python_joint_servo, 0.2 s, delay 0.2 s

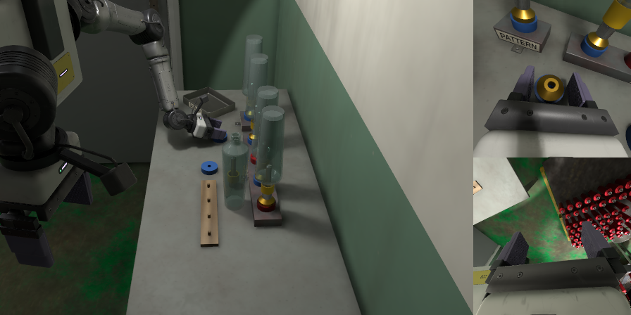R joints 5 106 9 114 111 -96 26, 363 -478 540, 0 0 -100, 0 -100 0, 94. L joints 26 68 -96 90 -46 -63 -32, 369 537 41, 85 37 -37, 40 -91 0, 58. Torso joints 416. Base. Camera 627 -823 915, -11 80 -59, 99 15 2
right.servo_j([0.094, 1.859, 0.157, 1.994, 1.937, -1.676, 0.450])
right.gripper.move(0.094)
left.servo_j([0.458, 1.180, -1.670, 1.577, -0.805, -1.107, -0.565])
left.gripper.move(0.058)
torso.move(0.416)
base.move(0.000, 0.000, 0.000)

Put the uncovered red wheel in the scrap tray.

right.servo_j([0.091, 1.861, 0.160, 1.991, 1.938, -1.674, 0.448])
left.servo_j([0.490, 1.224, -1.658, 1.689, -0.762, -1.094, -0.663])
left.gripper.move(0.073)
